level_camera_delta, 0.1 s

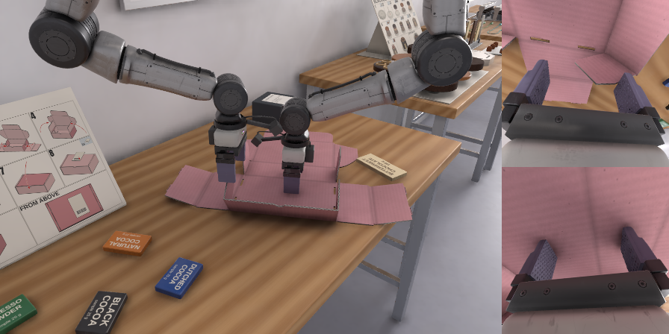R 103 536 882, 0 100 0, 19 0 98, 94. L -49 452 802, 0 100 -1, -19 -1 -98, 94. Base. Camera 1351, -1 49 87, 100 1 0

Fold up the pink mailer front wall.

R500509500500500500500 L501499513501500500500 B500500500
